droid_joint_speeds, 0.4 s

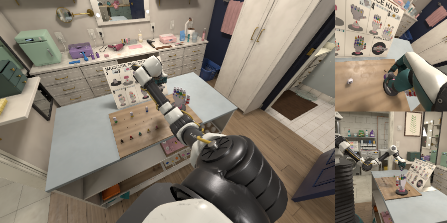R joints 36 29 86 -4 -98 47, 525 -503 210, 0 0 -100, 49 -87 0, 4, tips 16 32 124, 16 58 125, 7 45 63, -11 42 56, -22 41 51. Torso joints 375. Base. Head -48 46. Camera 56 -65 677, 45 -51 -73, -74 -67 1

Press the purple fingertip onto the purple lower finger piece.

[0.03, 0.39, -0.21, 0.15, -0.10, 0.39, 1.00, 0.000, 0.000, 0.000, 0.000, 0.000, 0.000, 0.000, 0.000, 0.000, 0.000, 0.000, 0.000, 0.000, 0.000, 0.000, 0.000, 0.000, 0.000, 0.000, 0.00, 0.00]
